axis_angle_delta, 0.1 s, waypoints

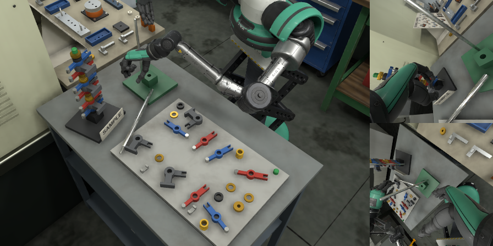R 404 -236 247, -2 99 -17, 40 -15 -90, 96, tips 15 -12 123, 21 106 124, 4 106 125, -13 107 122, -28 104 102. L 605 4 178, 41 8 -91, -46 88 -14, 31, tips 15 -24 125, 24 -70 125, 6 -70 125, -10 -40 66, -21 -39 59. Base. Camera 918 925 1079, -31 -55 -77, -86 50 -1

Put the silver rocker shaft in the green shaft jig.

right position: 0.0 0.0 0.0; thumb: 0.0 0.0 0.0; ring: 0.0 0.0 0.0; little: 0.0 0.0 0.0
left position: 1.2 2.3 -2.9; rotation: -0.25 0.84 0.48 12.5; gripper: 3.2; thumb: 0.0 0.0 0.0; index: 0.0 0.0 0.0; middle: 0.0 0.0 0.0; ring: 0.0 0.0 0.0; little: 0.0 0.0 0.0
base: 0.0 0.0 0.0
